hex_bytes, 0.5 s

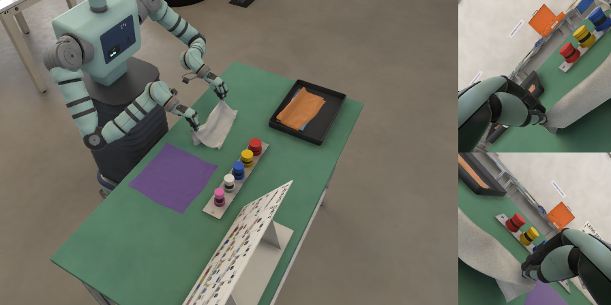R -134 1017 1004, 32 93 -17, 82 -36 -45, 0, tips 12 34 105, 19 38 104, 3 42 107. L -34 1017 1187, 31 93 -17, -82 36 45, 0, tips 13 -36 105, 18 -47 106, 3 -42 105. Base. Camera 1103, 0 76 65, 100 0 0

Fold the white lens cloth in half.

80465B83889B7FB7FAFFF8008008008008008008008008007FC9A28407667F9806FFF800800800800800800800800800800800800
